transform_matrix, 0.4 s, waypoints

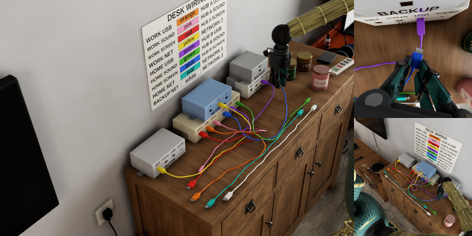R 653 -273 81, -2 1 -100, -37 -93 0, 19. Camera -136 1241 1211, 54 -57 -62, -76 -65 -6
matrix: 0.931 -0.366 -0.016 0.653 -0.366 -0.931 0.007 -0.273 -0.018 -0.001 -1.000 0.081; gripper: 0.019

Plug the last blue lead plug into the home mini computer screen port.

matrix: 1.000 -0.014 -0.019 0.683 -0.014 -1.000 0.012 -0.257 -0.020 -0.011 -1.000 0.065; gripper: 0.000
